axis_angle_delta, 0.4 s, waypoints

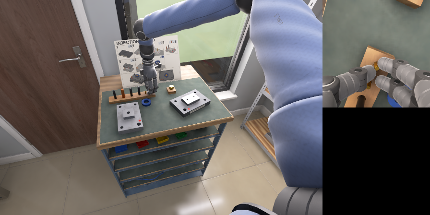R 869 -197 54, 0 0 -100, -97 -26 0, 0, tips 0 -12 176, 15 12 179, -15 10 177. Camera 136 -31 617, 69 -22 -69, -31 -95 0

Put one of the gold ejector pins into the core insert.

position: -2.1 -2.1 4.2; thumb: 0.0 0.3 -0.1; index: 0.0 -0.3 -0.2; middle: 0.0 -0.1 0.0
